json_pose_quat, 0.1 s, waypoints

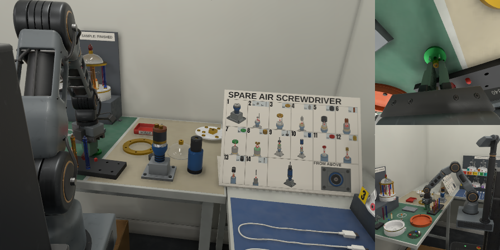R 481 51 23, 0 0 -100, -44 -90 0, 10. Base. Camera -341 -247 447, 93 -5 -36, -4 -100 5
{"arm": {"position": [0.481, 0.051, 0.023], "rotation": [0.000, 0.974, -0.227, -0.001], "gripper": 0.010}, "base": [0.000, 0.000, 0.000]}

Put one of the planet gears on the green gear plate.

{"arm": {"rotation": [0.000, 0.974, -0.227, -0.002], "gripper": 0.019}, "base": [0.000, 0.000, 0.001]}
